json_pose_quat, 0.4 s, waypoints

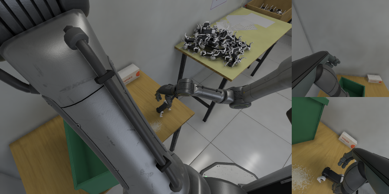R 551 -436 111, -1 0 -100, 70 -71 -1, 59, tips 18 17 148, 28 94 149, 7 94 149, -12 48 79, -25 47 71. L 786 -98 737, -6 -50 -86, -93 33 -13, 114, tips 18 13 147, 25 -124 148, 5 -125 149, -15 -125 145, -33 -123 122. Camera 604 175 936, 6 -62 -79, -100 -7 -2
{"right": {"position": [0.551, -0.436, 0.111], "rotation": [0.002, -0.925, -0.381, 0.004], "gripper": 0.059, "thumb": [0.018, 0.017, 0.148], "index": [0.028, 0.094, 0.149], "middle": [0.007, 0.094, 0.149], "ring": [-0.012, 0.048, 0.079], "little": [-0.025, 0.047, 0.071]}, "left": {"position": [0.786, -0.098, 0.737], "rotation": [0.171, 0.543, -0.797, 0.199], "gripper": 0.114, "thumb": [0.018, 0.013, 0.147], "index": [0.025, -0.124, 0.148], "middle": [0.005, -0.125, 0.149], "ring": [-0.015, -0.125, 0.145], "little": [-0.033, -0.123, 0.122]}}

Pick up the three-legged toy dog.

{"right": {"position": [0.553, -0.435, 0.067], "rotation": [-0.001, -0.925, -0.380, 0.004], "gripper": 0.040, "thumb": [0.019, 0.033, 0.146], "index": [0.028, 0.085, 0.148], "middle": [0.007, 0.085, 0.147], "ring": [-0.012, 0.048, 0.076], "little": [-0.025, 0.047, 0.069]}, "left": {"position": [0.786, -0.099, 0.737], "middle": [0.005, -0.124, 0.149]}}
